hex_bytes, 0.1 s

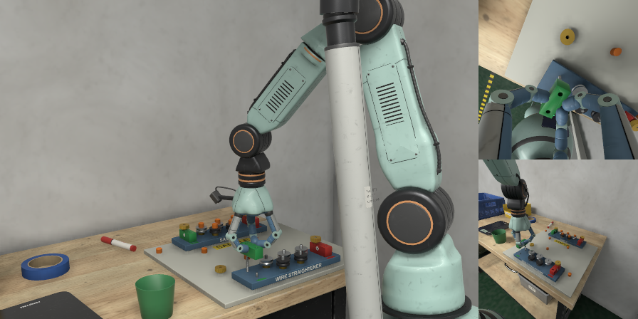R 23 422 1116, 1 100 0, 80 -1 60, 17, tips 0 -22 133, 8 11 128, -8 11 128. Base. Camera 509, 0 19 98, 100 2 0

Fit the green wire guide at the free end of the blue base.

80580381480080082CFC5800800800800800800800800800800800800
